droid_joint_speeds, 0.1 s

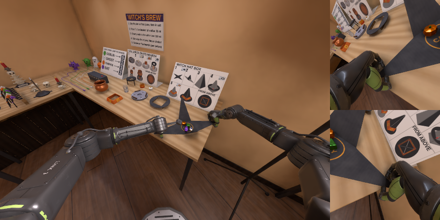R joints 62 50 -75 67 71 -40 10, 612 -356 -5, 0 2 -100, 99 16 0, 17, tips 16 22 106, 18 65 107, 6 43 69, -10 40 62, -21 39 56. L joints 65 13 -87 82 29 -79 86, 548 3 -5, 1 -1 -100, -98 -18 0, 18, tips 16 -22 106, 18 -65 107, 6 -44 65, -10 -40 59, -22 -40 53. Torso joints 451. Base. Head -3 41. Camera 105 -5 578, 75 -4 -66, -5 -100 0

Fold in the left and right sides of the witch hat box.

[0.00, 0.00, 0.00, -0.01, 0.00, 0.00, -0.01, 0.97, 0.000, 0.000, 0.000, 0.000, 0.000, 0.000, 0.000, 0.001, -0.018, 0.000, 0.000, -0.015, -0.008, -0.008, -0.009, 0.00, 0.00, 0.00, -0.01, 0.00, 0.00, 0.00, 0.86, 0.000, 0.000, 0.000, 0.000, 0.000, 0.000, 0.000, 0.000, 0.000, 0.001, -0.016, -0.011, 0.000, 0.000, 0.000, 0.000, 0.000, 0.000, 0.00, 0.00, 0.00]
